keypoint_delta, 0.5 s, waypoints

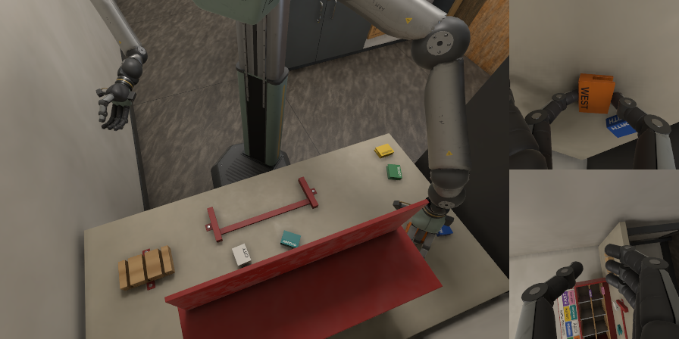R -522 683 630, -20 18 -96, 3 98 17, 30, tips 0 -24 144, 23 23 146, 0 23 147, -23 23 147. L 496 837 288, 14 99 -8, 51 0 86, 40, tips 0 31 145, 23 -102 129, 0 -27 147, -23 -102 129. Base. Camera 858, -2 85 53, 100 2 0

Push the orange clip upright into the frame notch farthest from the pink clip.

R500500500500496499500504501t500500500i500500500m500501500r500500500 L477452505492500479492501521t500491498i500511509m500515496r500510509 B500500500
